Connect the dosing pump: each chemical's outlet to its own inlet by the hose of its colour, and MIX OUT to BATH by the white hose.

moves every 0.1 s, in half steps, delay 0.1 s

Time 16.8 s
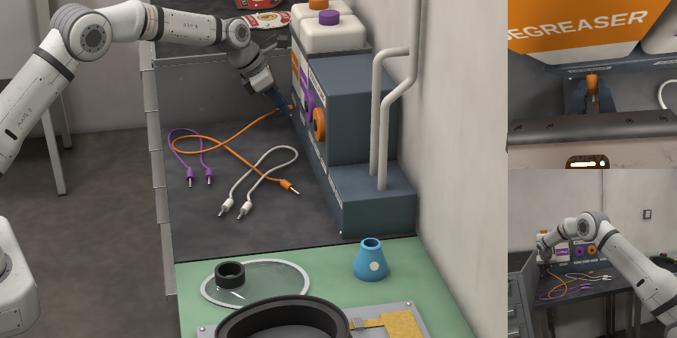C529 R510706701551585513515506401014e412634636

R537502503
hold
R536502504
R527500503
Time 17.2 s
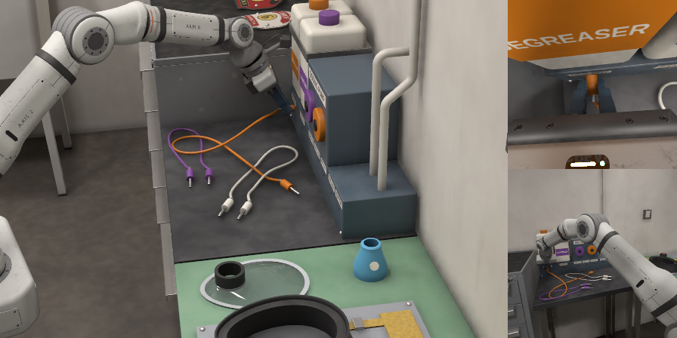C529 R511706701550586513514506401014e413634636

R518500502502500495500
R511500500
R506500500501500497500
hold
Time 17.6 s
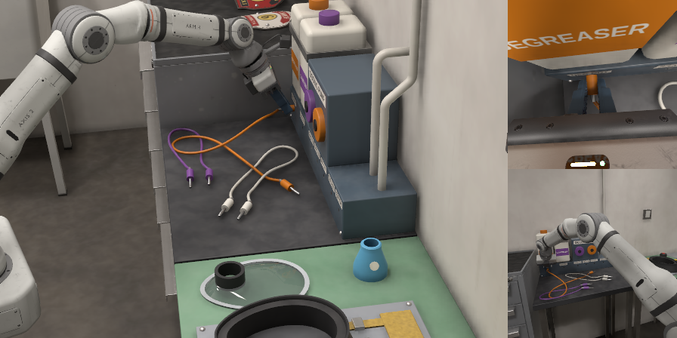C529 R511706701551585513514507401014e412633636

R504500500
hold
hold
R500500500500500500500
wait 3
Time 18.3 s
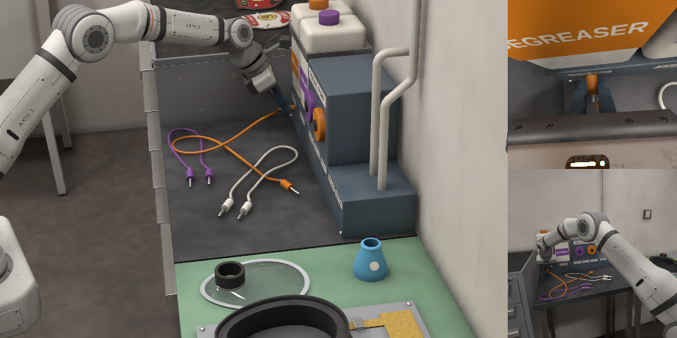C529 R511706701551585513515507401014e412633636

R502500499500500500514
R504500500
hold
hold
hold
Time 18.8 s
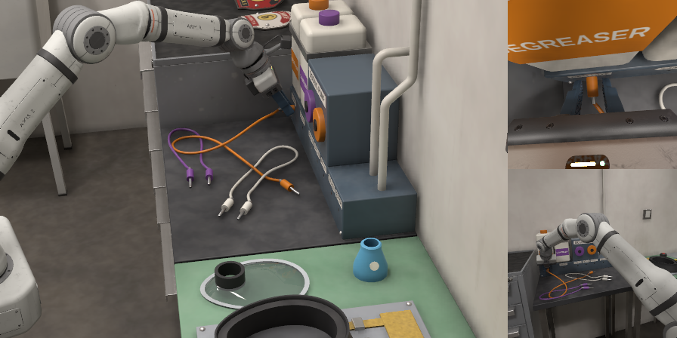C529 R511706701551585513515507401028e412633636

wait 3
R499496498
R495490498
R488480496
R481470490499504498500
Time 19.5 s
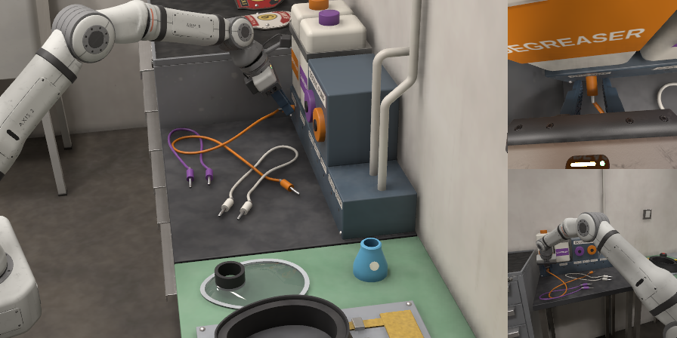C529 R510705701551585513515507401028e411632635

R481464473499512498500
R483466449500522500500
R489474423498534501500
R495484400496546501500
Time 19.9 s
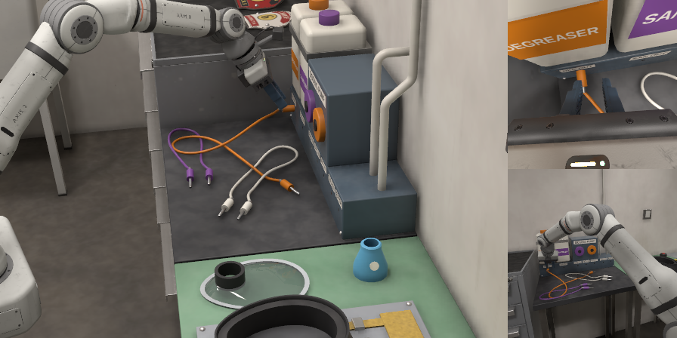C529 R507698692553585506501506400028e407625631

R497492384496554501500
R499496377496558501500
R498500375496558501500
R499500377496558501500
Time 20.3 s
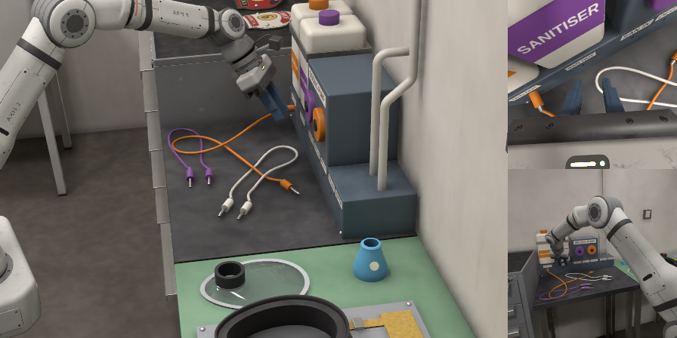C529 R507697668550585484464504407028e406621625

R498504373497560503500
R498506373497560503500
R499510377497558503500
R499512387497552503500
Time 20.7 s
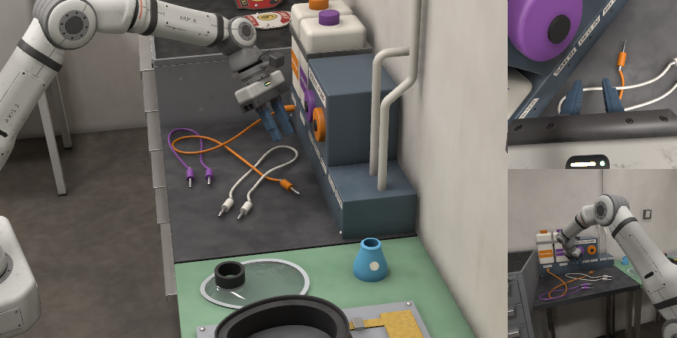C529 R507699643537586465430502429028e409620619

R498512407497544503500
R497508435498532501500
R499504462498518501500
R500502483500508500500
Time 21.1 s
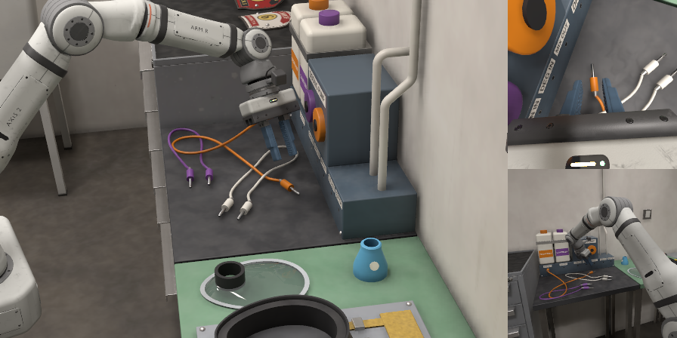C529 R507701629527586457415500447028e412621615

hold
R500498500500500500500
hold
R501500502
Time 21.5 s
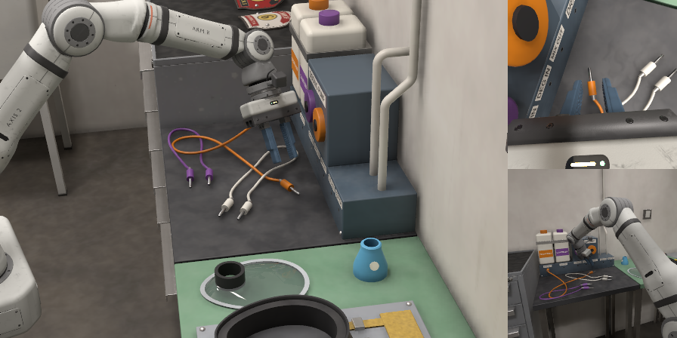C529 R507701628526586456414500448028e413621615

R499506503
R500514504500498500500
R498528507500496500500
R497542510500494500500
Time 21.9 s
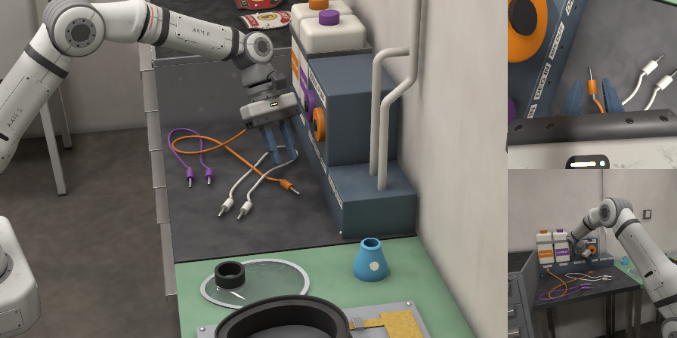C529 R507703629527586457415500447028e413622615

R496550508500494500500
R498552505500494500500
R500546500
R501536497
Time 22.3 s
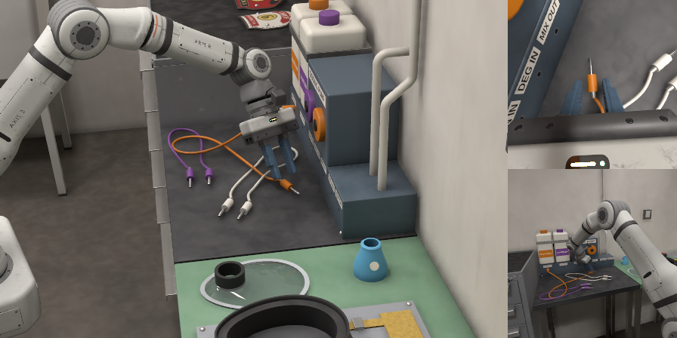C529 R507714630528586457417500444028e415624617

R502522495
R503514497
R502508499
hold
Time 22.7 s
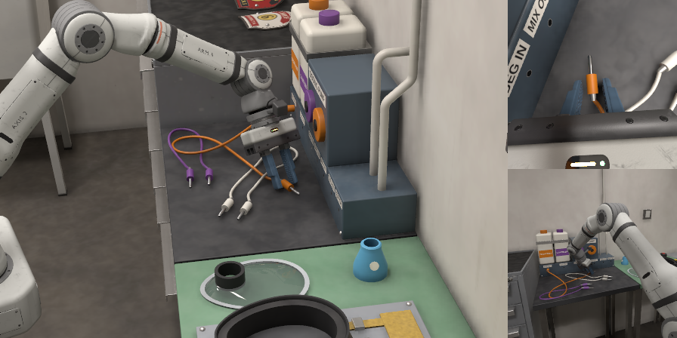C529 R508717629529586458417500444028e416625617

R500500500500500500472
hold
hold
hold
